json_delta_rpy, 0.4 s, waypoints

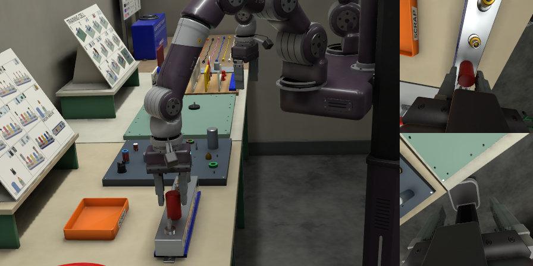R 351 -80 155, 0 0 -100, 0 -100 0, 94. L 205 604 78, -1 -1 -100, -88 -47 1, 40. Base. Camera -443 1526 648, 49 -80 -35, -86 -50 -6

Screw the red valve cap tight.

{"right": {"rotation": {"roll": 0.0, "pitch": 0.1, "yaw": 0.0}}, "left": {"position": {"x": 0.3, "y": -1.1, "z": 0.9}, "rotation": {"roll": 0.6, "pitch": 0.2, "yaw": 48.3}}, "base": {"forward": 0.1, "left": 0.0, "turn_left": 0.0}}
